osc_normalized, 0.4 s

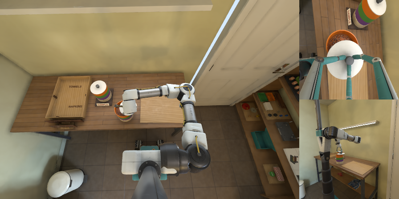R 405 168 221, 37 21 -91, 81 -55 21, 25, tips 0 -19 199, 16 9 199, -17 9 199. Base. Camera 36 -6 1167, 41 0 -91, -1 -100 0

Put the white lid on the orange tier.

[0.004, 0.226, -0.107, 0.000, 0.000, 0.000, 0.88, 0.000, 0.000, 0.000, 0.000, 0.000, 0.000, 0.006, 0.000, -0.005, 0.000, 0.000, 0.000]
